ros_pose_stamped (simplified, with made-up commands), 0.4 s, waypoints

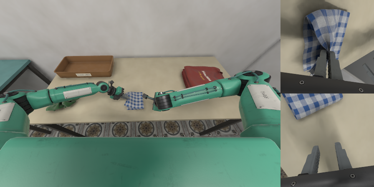R 464 -103 903, 51 6 -86, 85 -17 49, 31. L 519 102 863, 4 -70 -71, 3 -71 70, 5. Base. Head 0 55. Camera 127 0 1486, 57 0 -82, 0 -100 0
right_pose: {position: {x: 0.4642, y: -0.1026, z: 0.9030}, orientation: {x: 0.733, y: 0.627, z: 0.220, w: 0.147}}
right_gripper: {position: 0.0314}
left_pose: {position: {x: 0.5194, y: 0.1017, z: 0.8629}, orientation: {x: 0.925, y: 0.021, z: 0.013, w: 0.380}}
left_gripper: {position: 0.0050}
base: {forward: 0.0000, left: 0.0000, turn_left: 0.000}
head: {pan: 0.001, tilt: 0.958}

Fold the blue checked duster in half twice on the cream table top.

right_pose: {position: {x: 0.4448, y: -0.0320, z: 0.8997}, orientation: {x: 0.740, y: 0.554, z: 0.318, w: 0.210}}
right_gripper: {position: 0.0309}
left_pose: {position: {x: 0.5194, y: 0.1018, z: 0.8629}, orientation: {x: 0.925, y: 0.021, z: 0.013, w: 0.380}}
left_gripper: {position: 0.0005}
base: {forward: -0.0001, left: -0.0002, turn_left: 0.000}
